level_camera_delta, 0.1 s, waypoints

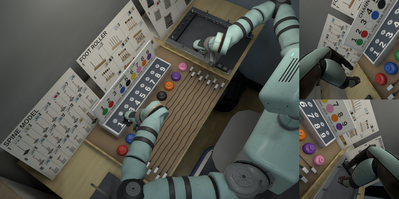R 173 1055 755, 17 95 25, -83 0 56, 11, tips 13 22 105, 13 55 106, 5 37 63. L -130 1042 394, -17 95 -25, 83 0 -56, 11, tips 13 -22 105, 13 -55 105, 5 -37 62. Base. Camera 1273, -5 90 44, 100 5 0

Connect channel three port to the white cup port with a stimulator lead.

R488556511507500496489t500503499i500496499m500500499 L493560479491500506489t500496499i500504499m501500500 B500500500
